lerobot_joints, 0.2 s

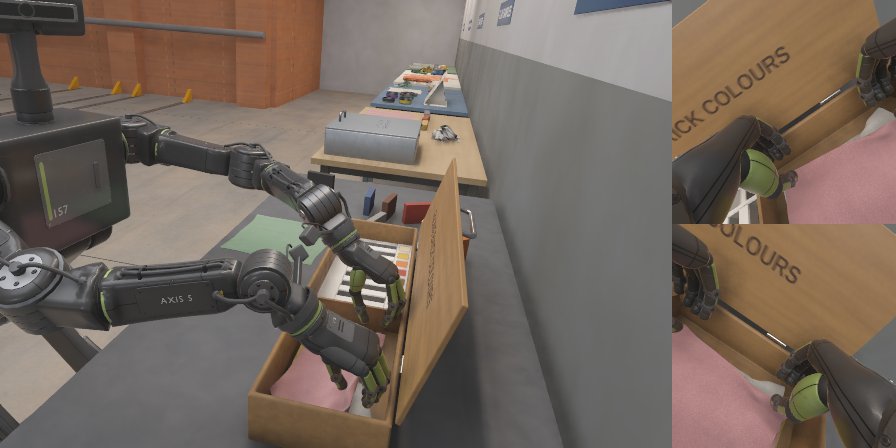R joints 79 18 -61 45 62 -55 14, 738 -145 876, 8 15 -98, 98 19 11, 21, tips 15 29 125, 21 65 126, 4 65 125, -13 66 121, -28 68 109. L joints 86 6 -82 48 53 -55 53, 727 19 883, 15 -13 -98, -99 -2 -15, 22, tips 15 -29 124, 21 -65 125, 4 -65 125, -12 -66 122, -28 -68 109. Torso joints 311. Base. Camera 851 -670 1357, -27 88 -39, 94 32 7
{"right_j1.pos": 78.6, "right_j2.pos": 17.8, "right_j3.pos": -60.9, "right_j4.pos": 44.7, "right_j5.pos": 62.1, "right_j6.pos": -55.2, "right_j7.pos": 13.7, "right_grip.pos": 22, "right_thumb_x.pos": 14.5, "right_thumb_y.pos": 28.7, "right_thumb_z.pos": 124.6, "right_index_x.pos": 21.3, "right_index_y.pos": 64.8, "right_index_z.pos": 125.6, "right_middle_x.pos": 3.7, "right_middle_y.pos": 65.0, "right_middle_z.pos": 125.4, "right_ring_x.pos": -12.5, "right_ring_y.pos": 65.8, "right_ring_z.pos": 121.4, "right_little_x.pos": -27.9, "right_little_y.pos": 67.8, "right_little_z.pos": 109.3, "left_j1.pos": 85.9, "left_j2.pos": 6.4, "left_j3.pos": -82.3, "left_j4.pos": 47.8, "left_j5.pos": 53.0, "left_j6.pos": -55.3, "left_j7.pos": 53.0, "left_grip.pos": 22, "left_thumb_x.pos": 14.8, "left_thumb_y.pos": -28.5, "left_thumb_z.pos": 124.4, "left_index_x.pos": 20.8, "left_index_y.pos": -65.0, "left_index_z.pos": 124.9, "left_middle_x.pos": 4.0, "left_middle_y.pos": -65.1, "left_middle_z.pos": 125.2, "left_ring_x.pos": -12.4, "left_ring_y.pos": -65.5, "left_ring_z.pos": 121.7, "left_little_x.pos": -28.0, "left_little_y.pos": -67.5, "left_little_z.pos": 109.1, "t1.pos": 311.2, "forward.pos": 0.0, "left.pos": 0.0, "turn_left.pos": 0.0}

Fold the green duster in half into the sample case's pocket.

{"right_j1.pos": 79.7, "right_j2.pos": 17.9, "right_j3.pos": -60.6, "right_j4.pos": 45.2, "right_j5.pos": 62.1, "right_j6.pos": -56.7, "right_j7.pos": 14.0, "right_grip.pos": 24, "right_thumb_x.pos": 14.6, "right_thumb_y.pos": 27.4, "right_thumb_z.pos": 124.6, "right_index_x.pos": 21.3, "right_index_y.pos": 65.4, "right_index_z.pos": 125.6, "right_middle_x.pos": 3.7, "right_middle_y.pos": 65.5, "right_middle_z.pos": 125.4, "right_ring_x.pos": -12.5, "right_ring_y.pos": 65.7, "right_ring_z.pos": 121.4, "right_little_x.pos": -27.8, "right_little_y.pos": 67.9, "right_little_z.pos": 109.3, "left_j1.pos": 87.0, "left_j2.pos": 6.8, "left_j3.pos": -81.6, "left_j4.pos": 48.8, "left_j5.pos": 53.4, "left_j6.pos": -56.9, "left_j7.pos": 52.7, "left_grip.pos": 24, "left_thumb_x.pos": 14.8, "left_thumb_y.pos": -27.3, "left_thumb_z.pos": 124.4, "left_index_x.pos": 20.7, "left_index_y.pos": -65.6, "left_index_z.pos": 124.9, "left_middle_x.pos": 4.1, "left_middle_y.pos": -65.2, "left_middle_z.pos": 125.2, "left_ring_x.pos": -12.4, "left_ring_y.pos": -66.1, "left_ring_z.pos": 121.7, "left_little_x.pos": -27.9, "left_little_y.pos": -67.2, "left_little_z.pos": 109.1, "t1.pos": 311.2, "forward.pos": 0.1, "left.pos": -0.1, "turn_left.pos": 0.0}
